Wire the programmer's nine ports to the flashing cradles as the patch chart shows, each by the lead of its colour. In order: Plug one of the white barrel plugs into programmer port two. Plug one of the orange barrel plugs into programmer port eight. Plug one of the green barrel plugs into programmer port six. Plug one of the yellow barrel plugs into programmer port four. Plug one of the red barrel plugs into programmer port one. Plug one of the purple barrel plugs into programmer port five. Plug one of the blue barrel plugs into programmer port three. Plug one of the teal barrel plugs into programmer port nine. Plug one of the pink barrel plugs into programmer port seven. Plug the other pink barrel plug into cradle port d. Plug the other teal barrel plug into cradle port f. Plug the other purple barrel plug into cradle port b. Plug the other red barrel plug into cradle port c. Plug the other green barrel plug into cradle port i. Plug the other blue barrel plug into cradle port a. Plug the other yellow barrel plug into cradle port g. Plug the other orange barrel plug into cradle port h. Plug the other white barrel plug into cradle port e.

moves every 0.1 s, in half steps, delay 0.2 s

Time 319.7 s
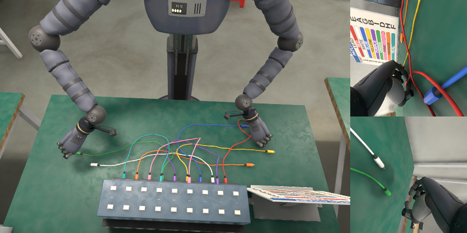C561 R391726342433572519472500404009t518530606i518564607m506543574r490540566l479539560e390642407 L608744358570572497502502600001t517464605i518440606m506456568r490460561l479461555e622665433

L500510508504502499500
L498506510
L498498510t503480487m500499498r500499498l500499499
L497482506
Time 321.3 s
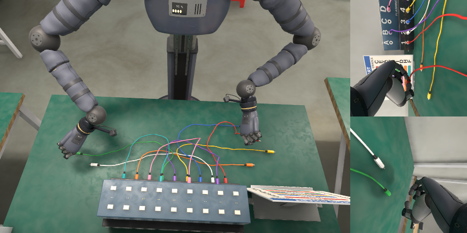C561 R392726342433572519472500404009t518530606i518564607m506543574r490540566l479539560e390642407 L586718345561571465552497585002t517465606i519441607m506454562r489457555l477458551e631656427

L446476471503538500500t502488493i503512493
L445478472501538499500t502485491i503514491
L446478471501538499500t502483490i503516490l501500500
L446480471503538500500t502482488i501517488
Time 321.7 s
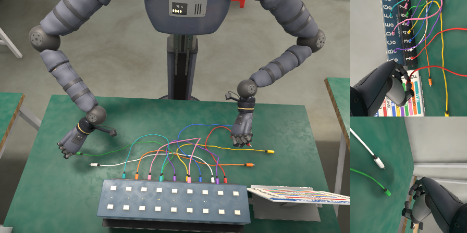C561 R392726342433572519472500404009t518530606i518564607m506543574r490540566l479539560e390642407 L573712339550571450574495567002t518464606i520441608m506454562r490457556l478458551e632653421

L446480471503538500500t503480487i502519486
L443482471503538500500
L442482469503538500500
L439484466503538500500t504480487
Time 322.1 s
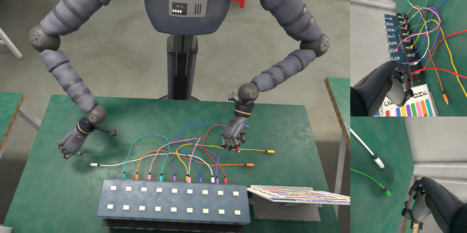C561 R392726342433572519472500404009t518530606i518564607m506543574r490540566l479539560e390642407 L561708332535571439590493544001t516464606i519441608m506454562r490457556l478458551e632651413

L436486466503538500500
L432488465503538500500
L429490462503536500500e471470421
L429494462503532500500
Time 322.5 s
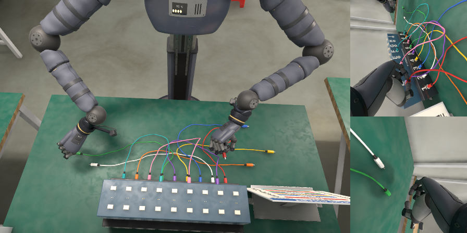C561 R392726342433572519472500404009t518530606i518564607m506543574r490540566l479539560e390642407 L547705324517572433598492517001t516464606i519441608m506454562r490457556l478458551e629648400

L436496463501526499500
L449500474500514500500
L464502481
L481502491501502501500t504482488i503518487r500500499
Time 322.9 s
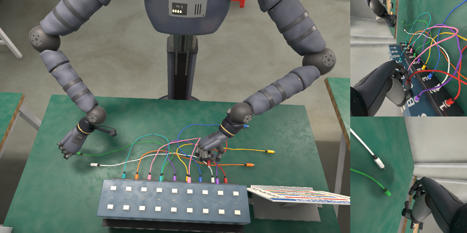C561 R392726342433572519472500404009t518530606i518564607m506543574r490540566l479539560e390642407 L532704316504573431599491495001t516464606i519441608m506454562r490457556l478458551e622642384

Lt504486492i502514491m500500499r500499499l500500499
Lt503490495i501510494r500499498
L501500501t502492495i501509494r500499499
Lt501491495i502509495
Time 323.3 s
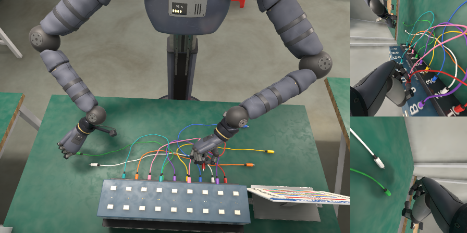C561 R392726342433572519472500404009t518530606i518564607m506543574r490540566l479539560e390642407 L528704314502573432599491494002t517465606i518441608m506454562r490457555l478458550e618643381

Lm500500501l501500501
hold
L500502500
L500510494
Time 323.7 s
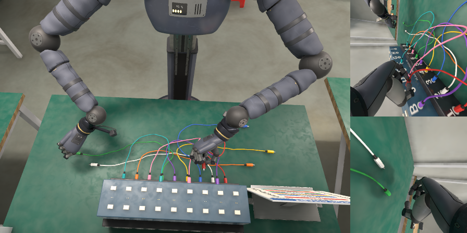C561 R392726342433572519472500404009t518530606i518564607m506543574r490540566l479539560e390642407 L528704314502573432599491494002t518465606i519441607m506454562r490456555l478458550e618643381

L500522489
L502530482501500499500
L502532479
L501526477
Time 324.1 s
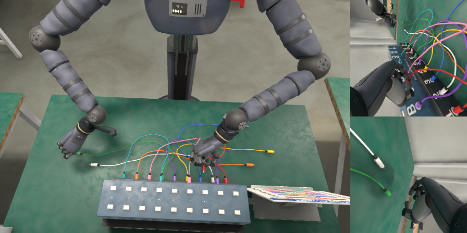C561 R392726342433572519472500404009t518530606i518564607m506543574r490540566l479539560e390642407 L529707312502573432599491494002t518465606i519441607m506454563r490456555l478458550e617643380

L499518479501500501500
L498510483
L499504484
L501502486
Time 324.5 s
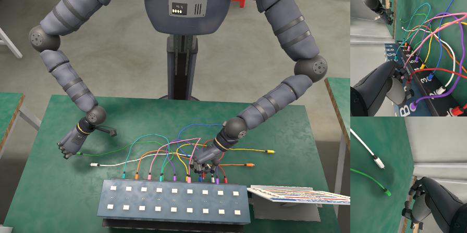C561 R392726342433572519472500404009t518530606i518564607m506543574r490540566l479539560e390642407 L529712308502574433599492494002t518465606i519441607m506454563r490456555l478458550e613644378

L499500487
L499500490
L499498490
L499498490
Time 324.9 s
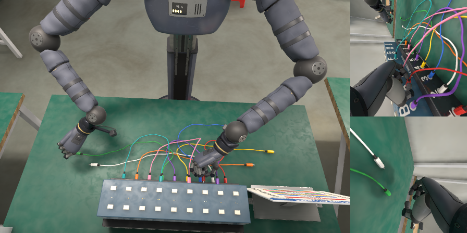C561 R392726342433572519472500404009t518530606i518564607m506543574r490540566l479539560e390642407 L529713305502574433599492494002t518465606i519441607m506454563r490456555l478458550e612642375

L500498492
L502500493
L503498492
L502498490t501489494i502511494r500501501
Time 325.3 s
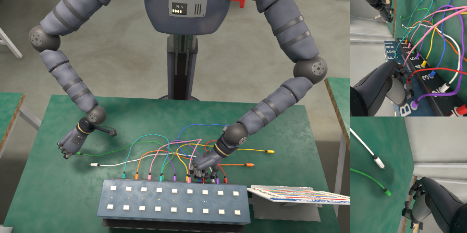C561 R392726342433572519472500404009t518530606i518564607m506543574r490540566l479539560e390642407 L528713303502574433599492494002t518465606i519441607m506454563r490456555l478458550e611641374

L502500490t501486492i502513492
Lt501484491i502514491
Lt501482490i501516489
Lt502481488i501518487
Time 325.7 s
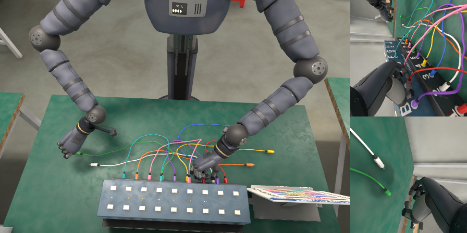C561 R392726342433572519472500404009t518530606i518564607m506543574r490540566l479539560e390642407 L529712302502574433599492494002t518465605i521442607m506454563r490457556l478458551e610641373

Lt503480487
hold
L500498492
L499498490
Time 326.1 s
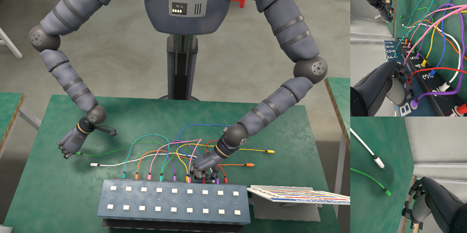C561 R392726342433572519472500404009t518530606i518564607m506543574r490540566l479539560e390642407 L529713302502574433599492494002t517465606i519441607m506454563r490457556l478458551e610641373

L499498487
L501498486
L501498486
L501498483
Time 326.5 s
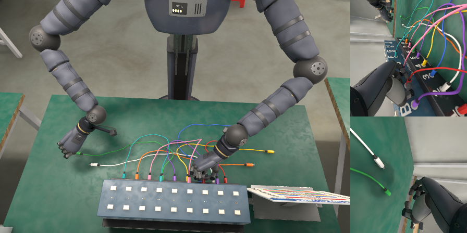C561 R392725342433572519472500404009t518530606i518564607m506543574r490540566l479539560e390642407 L528713302502574433599492494002t518465606i519441607m506454563r490457556l478458551e610640373

L502498482
L501498480
L501498480
L502498479
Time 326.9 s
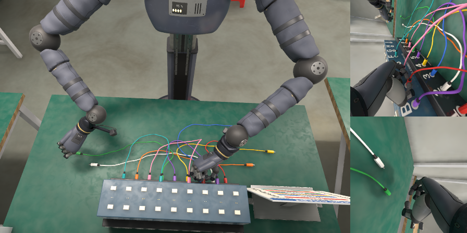C561 R392725342433572519472500404009t518530606i518564607m506543574r490540566l479539560e390642407 L528712301502574433599492494002t520465606i519441607m506454563r490457556l478458551e609640372

L502500482
L502498485
hold
hold
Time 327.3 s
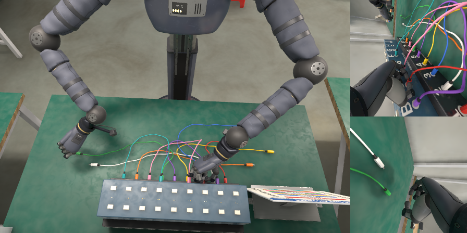C561 R392725342433572519472500404009t518530606i518564607m506543574r490540566l479539560e390642407 L528712300502574433599492494002t520465606i519441607m506454563r490457556l478458551e609639371

L502500490
L502500496
L500500497
hold
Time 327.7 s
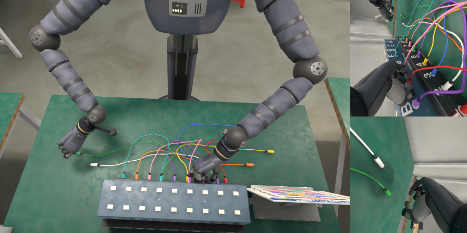C561 R392725342433572519472500404009t518530606i518564607m506543574r490540566l479539560e390642407 L528712300502574433599492494002t520465606i519442607m506454563r490457556l478458551e609639371

hold
L501500499t499484490i502515491
L501500501t500494497i501505497
Lt500501500i500499500
L500500503t500503500i499498500
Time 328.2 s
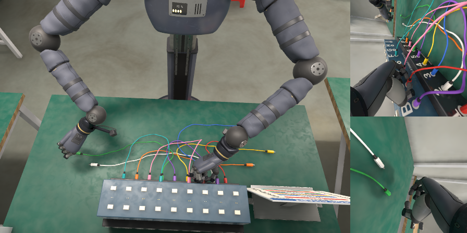C561 R392726342433572519472500404009t518530606i518564607m506543574r490540566l479539560e390642407 L528712300502574433599492494002t520465606i519442607m506454563r490457556l478458551e609640372

L500500503t500505502i499497500
L500500503t500504501i499496500
L500492506t500503500m500501502r500501502l500501501
L501484510t499501499m500501505l500502504
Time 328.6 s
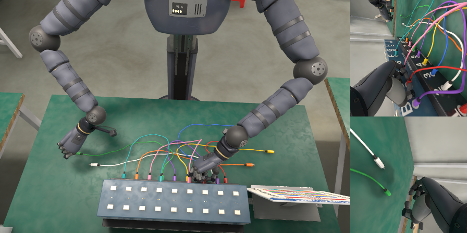C561 R392726342433572519472500404009t518530606i518564607m506543574r490540566l479539560e390642407 L528712301502574433599492494006t520467606i519440607m506454563r490457556l478458551e609640372

L505474520m500500506r500502506l501503504
L511468530t498501500i499499501m500500506r500501504l501502505
L523466546500494500500m500500505l500500503
L537470561500486500500m500501505r500500502l500500503
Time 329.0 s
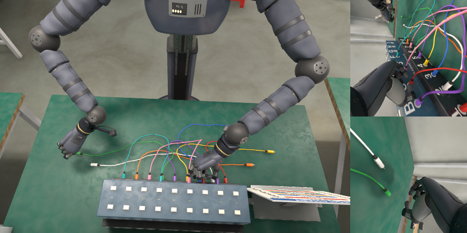C561 R391726342433572519472500404009t518530606i518564607m506543574r490540566l479539560e390642407 L529709303502574433599492494009t519470606i518436607m506455567r490459559l478460554e612640374

L554480567500476500500r500500502
L565490565499468501500r500500502
L571498557496462501500m500500501r500500502l501500502
L573504547496462501500r500500502
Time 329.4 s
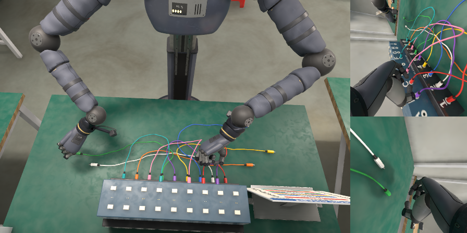C561 R392726342433572519472500404009t518530606i518564607m506543574r490540566l479539560e390642407 L536703315509574433600492504010t518471606i517435608m506456573r490459563l478461558e622643385

L572508540497462500500
L571510536497462500500r500501501
L569510534497462500500
L569510531499462501500
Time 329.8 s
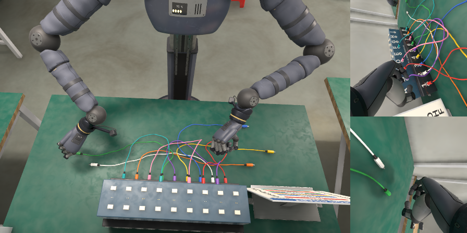C561 R392726342433572519472500404009t518530606i518564607m506543574r490540566l479539560e390642407 L552703326526573437595493531010t518471606i517435608m506456574r490459565l479461560e630648402

L568512530497462503500
R503502500 L568514530497462500500e514496539
R509516498500496500500 L568516530497462500500
R516532496500494500500 L570516528497462500500
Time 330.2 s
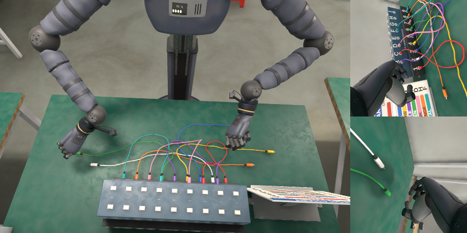C561 R392726342433572519472500404009t518530606i518564607m506543574r490540566l479539560e390642407 L568705333541572445583496556010t518471606i517435608m506456574r490460566l479461560e634648414

R519546497500492500500 L568518530499462501500
R516550496500490500500 L569518531499464501500
R510546499500490500500 L573520536497464500500
R506536500500494500500 L575522537497462500500
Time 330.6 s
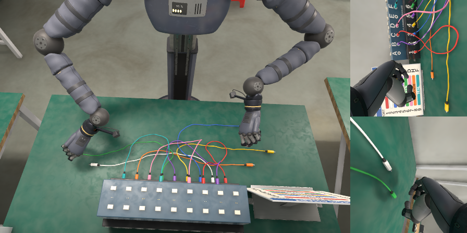C561 R394732341433572517476500403009t518530606i518564607m506543574r490540566l479539560e393646406 L583709340555572457564497577010t518471606i517435608m506456574r490460566l479461560e637647421

R503532500 L571524538497466500500
R501530499500498500500 L564524534499470499500
R501524499 L550520528500478500500e507490510
R500518500 L533514521500486500500e507490505
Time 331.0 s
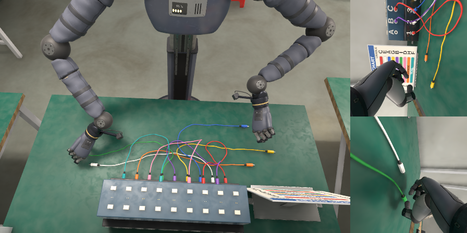C561 R396740341432572514480500402009t518530606i518564607m506543574r490540566l479539560e397650406 L599714349563572472541500591010t518471606i517435608m506456574r490460566l479461560e639645428

L516508512
L504502504500498500500
Ri500500501
hold
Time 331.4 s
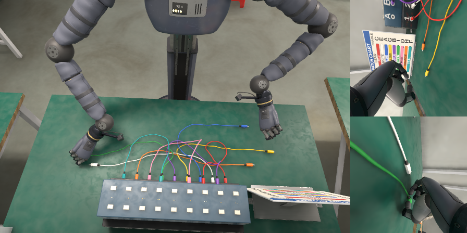C561 R396744340432572513481500402009t517530606i518564607m506543574r490540566l479539560e398652405 L607717354566572479530500595010t518471606i517435608m506456574r490460566l479461560e640643430

hold
hold
Rt501499501i500501501 L499500499
hold
L499500499
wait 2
R499506501t500504500i500495500
R499512501
R500514503t500504500
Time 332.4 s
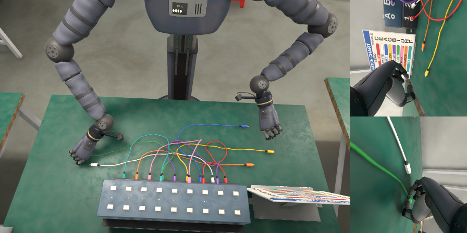C561 R396744340432572513481500402009t517530606i518564608m506543574r490540566l479539560e398652405 L607717354566572479530500595010t518471606i517435608m506456574r490460566l479461560e640643430

R501516504t501503500i501495500
R503518506
Rt501499501
R501520507t501496501
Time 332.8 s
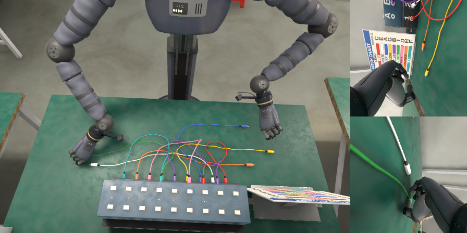C561 R396744340431572513481499402004t517534606i518561607m506543574r490540566l479539560e399653405 L607717354566572479530500595010t518471606i517435608m506456574r490460566l479461560e640643430

hold
R502520509t501497501i500496501
Rt501502500i500498500
R504522510t502511495i502490495m500500498r500501498l500500498
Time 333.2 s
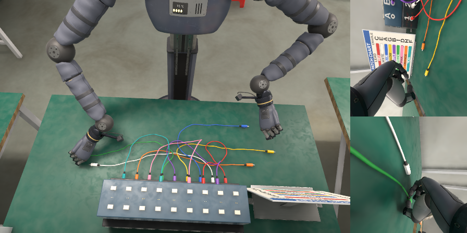C561 R395744339431572512481499402004t517533606i518560607m506543574r490540566l479539560e399653405 L607717354566572479530500595010t518471606i517435608m506456574r490460566l479461560e640643430

Rt503519490i503483490m500500497r500500497l500500497 L497498497
Rt503520489i504481489m500500497l501500497
R505520509m500500497r500500497l501500497
Rm500500497r500500497
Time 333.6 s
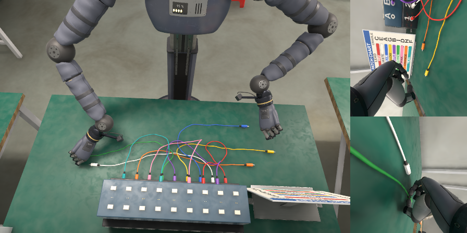C561 R395744339431572512481498402001t517536605i519560606m506543572r490540564l479539557e399653405 L607717354566572479530500595010t518471606i517435608m506456574r490460566l479461560e640643430

Rt504519488m500500497r500500497l500500498
Ri504480488m500500497r500500497l500500498
R500506500501500499500
R503510506503500500500m500500497r500501498l500501498
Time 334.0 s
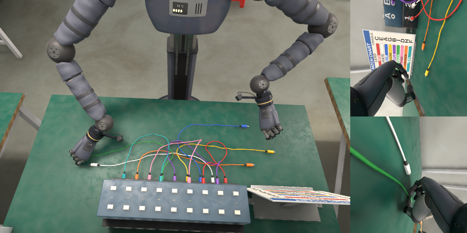C561 R395744339431572512481498402001t517536605i518560606m506543568r491540560l479539555e399653405 L607717354566572479530500595010t518471606i517435608m506456574r490460566l479461560e640643430

R504512507
R505506509
R505496509504498499500m500501498r499501498l500501499
R504478504
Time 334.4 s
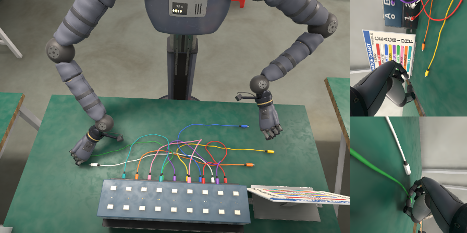C561 R395744339431571513480499402001t517536605i519560607m506544565r491540558l479540553e399653405 L607717354566572479530500595010t518471606i517435608m506456574r490460566l479461560e640643430

R506460497500492500500t502518488i503482488l500501499
R509452495500482500500t501514491i502486491m500501498r500501499l500501499
R517452495500472500500t501509494i502490494r500501499l500501498
R523452495500466500500t501507495i500491495l500501499
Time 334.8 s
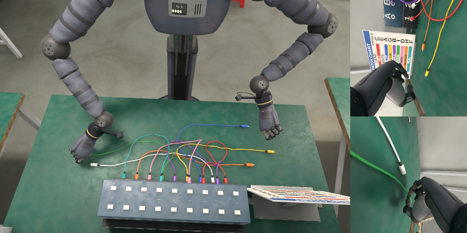C561 R397738340431572510485500401001t518536606i519559607m506545563r490541556l478541551e396650406 L607717354566572479530500595010t518471606i517435608m506456574r490460566l479461560e640643430

R529456493500464500500t501508495i498490494r500502499
R530460491501464499500t502511494i500488493m500500501
R533464492501464499500t502511495i502489494
R534466496500464500500t501509495i502491495e478466509
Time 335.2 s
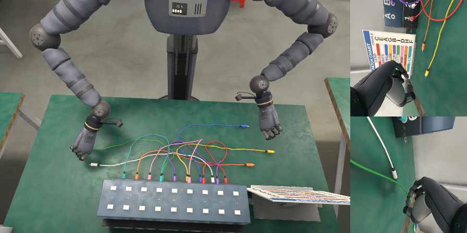C561 R402728338431572493510500401002t517535605i518559607m506545561r490543555l478542550e389643410 L607717354566572479530500595010t518471606i517435608m506456574r490460566l479461560e640643430

R534470496500464500500t501508496i502492496
R534470493500464500500
R534472493501464499500
R533474494500464497500t501510495i501490495r500500501
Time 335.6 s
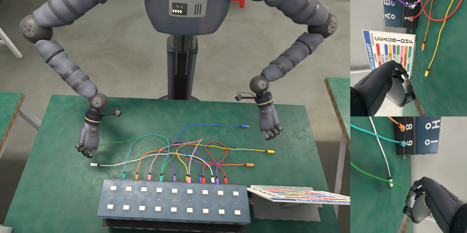C561 R410721336435572475536501407002t518535605i519558607m506545562r490544555l478542550e385636412 L607717354566572479530500595010t518471606i517435608m506456574r490460566l479461560e640643430

R533474494499462499500t501511495i501489495
R534476493500464500500t501510496i501490495
R536476492501464499500
R536476492501464499500
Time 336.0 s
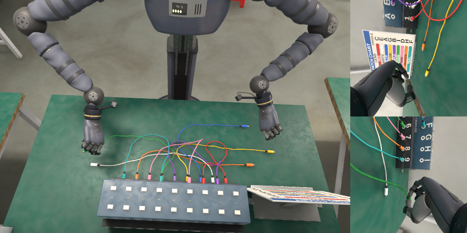C561 R418715334445572458560500420002t517535606i519558608m506545562r490543556l478542550e382631415 L607717354566572479530500595010t518471606i517435608m506456574r490460566l479461560e640643430

R536476492500464500500t501513493i502488493
R536478489499464499500t502515491i503486491
R537478487500462497500t502517490i503484490
R537480485501462499500t503519488i504483488
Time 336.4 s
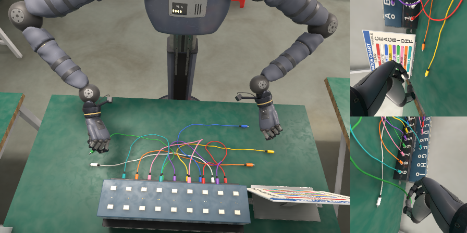C561 R426710332457572446579501439002t517535606i518558608m506545562r490543556l478542550e380627416 L607717354566572479530500595010t518471606i517435608m506456574r490460566l479461560e640643430

R539482483501464499500t503521486i504481486
R542484481501464499500t503522485i504480485
R545484478500464500500t503521487i504481487
R546486474500464500500t502516490i503485490m500500499r499500499
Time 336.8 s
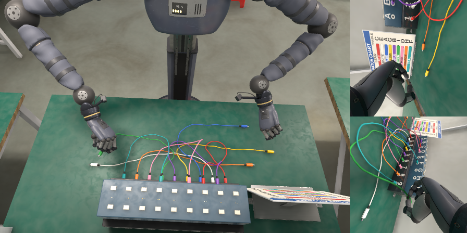C561 R435706328475573437593500463002t517535606i519558608m506545562r490543556l478542550e379624414 L607717354566572479530500595010t518471606i517435608m506456574r490460566l479461560e640643430

R545490472501466499500t501512493i502489493
R542494469501470499500t501510494i502490494
R537498472500478500500
R531500474m500500501
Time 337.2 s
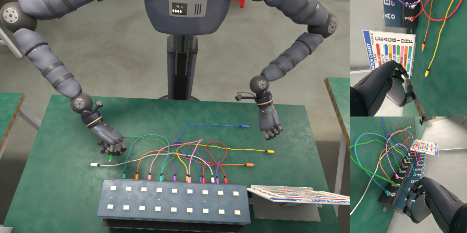C561 R445704322492573432599500488002t517535606i518558608m506545562r490543555l478542550e382620405 L607717354566572479530500595010t518471606i517435608m506456574r490460566l479461560e640643430

R522502483
hold
R501500499
hold
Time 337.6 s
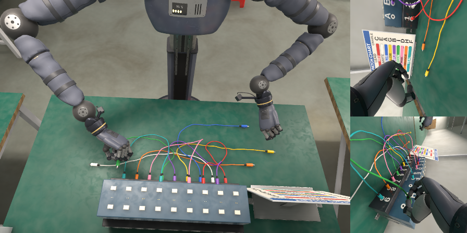C561 R451704318497573432600500495002t517535606i518558608m506545562r489543555l478542550e386619396 L607717354566572479530500595010t518471606i517435608m506456574r490460566l479461560e640643430

hold
hold
R500512497500498500500
R499524493
R498534486501498499500
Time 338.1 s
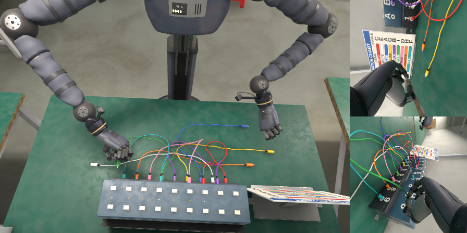C561 R451704317497573432600500495002t517535606i518558608m506545562r489543555l478542550e386619396 L607717354566572479530500595010t518471606i517435608m506456574r490460566l479461560e640643430

R497536481500498497500
R498528480499498499500
R499518482
R499510484
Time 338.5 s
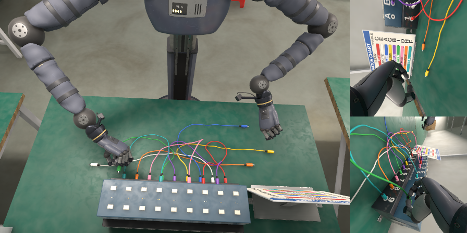C561 R451711314499573432600499497002t517535606i518558608m506545563r489543555l478542550e388625395 L607717354566572479530500595010t518471606i517435608m506456574r490460566l479461560e640643430

R501506486
R499502484
R498500486
R499498487
